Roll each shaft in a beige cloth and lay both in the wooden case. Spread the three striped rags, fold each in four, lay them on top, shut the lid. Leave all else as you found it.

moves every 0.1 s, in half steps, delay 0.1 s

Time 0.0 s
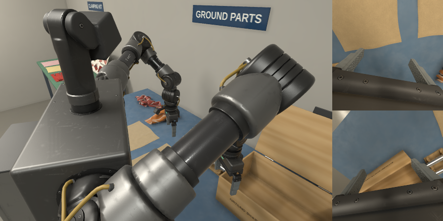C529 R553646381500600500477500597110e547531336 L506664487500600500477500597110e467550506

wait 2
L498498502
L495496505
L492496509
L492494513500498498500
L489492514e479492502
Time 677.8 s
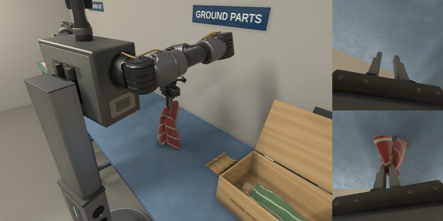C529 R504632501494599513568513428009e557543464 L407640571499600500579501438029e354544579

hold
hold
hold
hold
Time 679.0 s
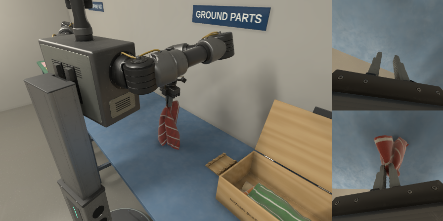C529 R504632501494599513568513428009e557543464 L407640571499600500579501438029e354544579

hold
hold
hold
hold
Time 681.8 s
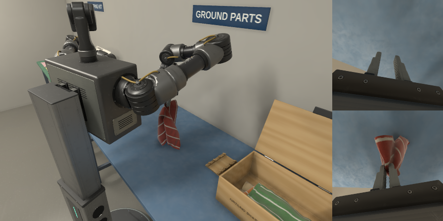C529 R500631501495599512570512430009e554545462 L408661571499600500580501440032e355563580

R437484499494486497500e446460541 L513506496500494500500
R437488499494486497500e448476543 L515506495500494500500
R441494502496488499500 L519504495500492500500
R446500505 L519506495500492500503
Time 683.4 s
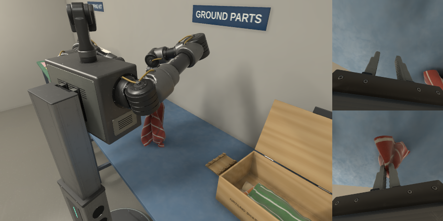C529 R484640516495600507578508438009e535548482 L422665568500600500590500457038e371566583

R530508536e498502502 L519506495500492500500
R530506538 L519504495500492500503
R528508536498500500500 L517506495500494500500
R530508538 L517506495500494498500
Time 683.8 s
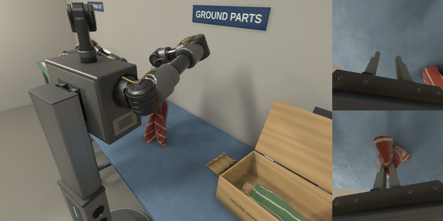C529 R490642524495600506578507438009e535549482 L426666567500600500593500462038e375567583

R530508538 L515506495500494498500
R528508537498500500500 L515504497500494500500
R527508533 L515502497500494500500
R523506529 L513502496500494500500
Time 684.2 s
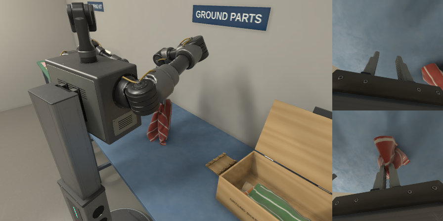C529 R495643531495600504579506439009e534551483 L429668566500600500594500466041e379568583

R515504517 L509502497
L502502498
R500500500500500498500
hold
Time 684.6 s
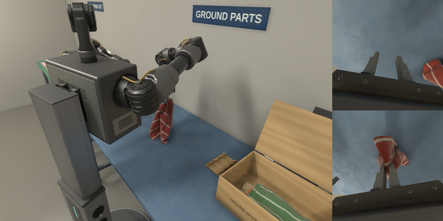C529 R498644535495600504579506438009e533552484 L430668566500600500595500468041e381569583

hold
hold
hold
hold
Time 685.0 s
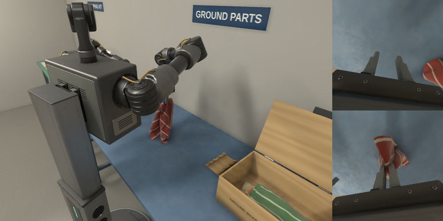C529 R498644535496600504579505438009e533552485 L430668566500600500595500468041e380569583

hold
hold
hold
hold
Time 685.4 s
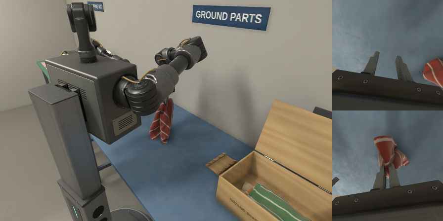C529 R498644535496600504579505438009e533552485 L430668566500600500595500468041e380569583

hold
hold
hold
hold
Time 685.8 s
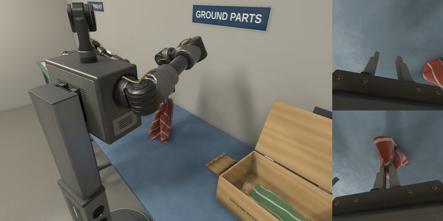C529 R498644535496600504579505438009e533552485 L430668566500600500595500468041e380569583

hold
hold
hold
hold
R501508494 L511500496500496500500e516496499
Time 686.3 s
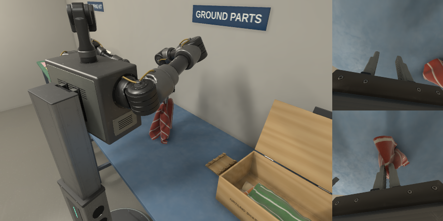C529 R498644535496600504579505438009e533552485 L430668566500600500595500468041e380569583

R502518488500500502500 L521502494500492500500e527498499
R505526483502500502500 L534504492500488500500e537500498
R509526481 L539504489500486500500
R508526479503500505500 L543504487500486500500
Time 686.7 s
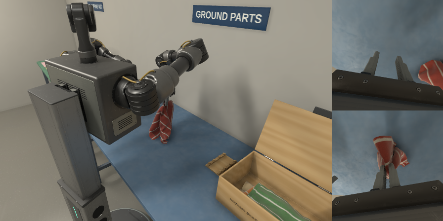C529 R499648532495600504579506439009e534554484 L435669564500600500597500474041e385569583

R504528476505500507500 L543506487500484500500
R505530474505500507500 L545506490500484500500
R505530474505500507500 L545504488500484500500
R505530472505502507500 L545504488500484500500
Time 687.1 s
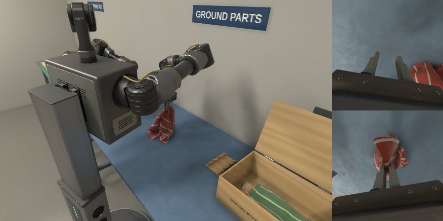C529 R500654528491599507578511439009e541558480 L443670562500600500599500484041e393570582

R505528472505502507500 L545506488500484500500
R505530472505500507500 L545506488500484500500
R505530474507500507500e529520475 L545504488500484498500
R505530472507500507500e529520473 L545504488500484498500
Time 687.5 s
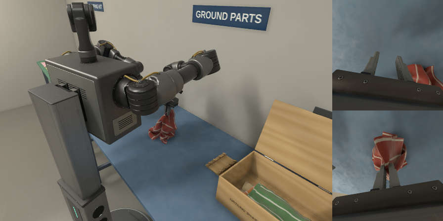C529 R501660522487599511577517439009e547564476 L452671560500600500600500495041e402572580

R503528472505500507500e527522474 L545506490500484500500
R503530472505500507500e527528472 L543508487500484500500
R503528474505500507500e528532470 L545504488500484500500
R501528472505500505500 L545506488500484500500
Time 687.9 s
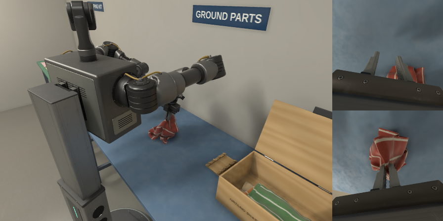C529 R501665517482597514576523440008e552568470 L461672557500600500600500507041e411573578

R501528472505500505500 L545504488500484500500
R501528474505500507500 L543506487502484500500
R501530472505500507500 L543506487502484498500
R501530472505500507500 L543504489500486498500
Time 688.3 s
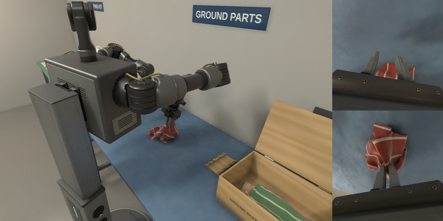C529 R502671512478596518575528441008e557575464 L470673555500600500598500518041e419576574

R501530472505500505500 L540504491500486500500
R500526476505500505500 L534504492500488500500
R500522478503500505500 L526504490500490500500
R500514486 L515502495
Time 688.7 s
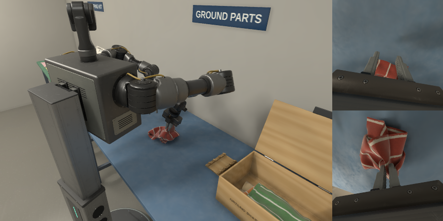C529 R502677506474594521574533442008e561581458 L478674553500600500596500527041e426578571

L507500497
R498500500
hold
hold
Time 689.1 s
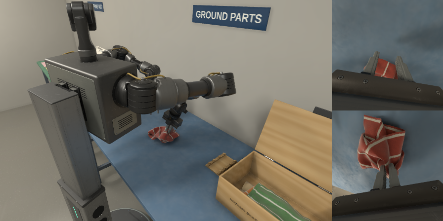C529 R502678505474594521574534442008e562583456 L479674552500600500596500528041e428578570

R500500500
hold
hold
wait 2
L506508491500502500500
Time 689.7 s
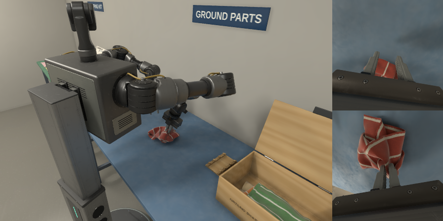C529 R502678505474594521574534442008e562583456 L479674553500600500596500528041e428578570

L514518480500506500500
L525532464500510500500
L530540455500514500500e540524471
L531546451500516500500e545528465
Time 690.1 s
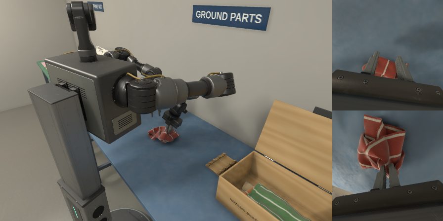C529 R502678505474594521574534442008e562583456 L482679548500600500597500524041e431581567

L531546453500516500500e541528465
L525542462500512500500
L518538469500508500500
L512536478
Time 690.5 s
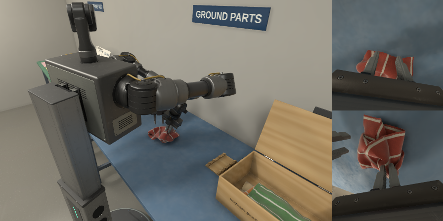C529 R502678505474594521574534442008e562583456 L488687539500600500599500514041e439586560

L507538481
L505536485
L505534485
L503524492
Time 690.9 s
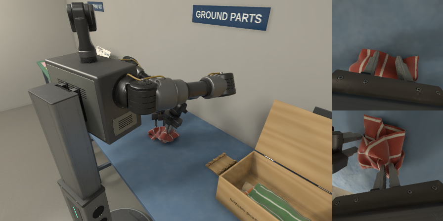C529 R502678505474594521574534442008e562583456 L489695536500600500599501513041e442592556

L500516498
L500508500
hold
hold
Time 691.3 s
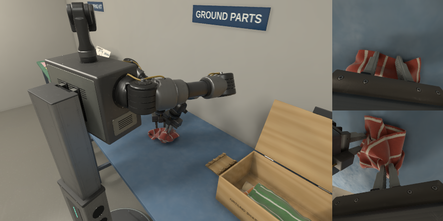C529 R502678505474594521574534442008e562583456 L490697535500600500599500513041e443595555

hold
hold
L498504500
L498504500500500500495
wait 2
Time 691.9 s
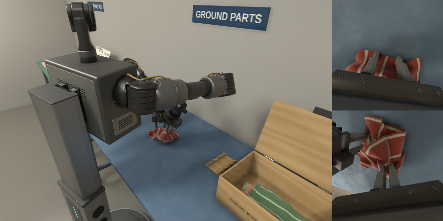C529 R502678505474594521574534442008e562583456 L490697535500600500599500513037e443595555

hold
L498504502500500502496
hold
hold
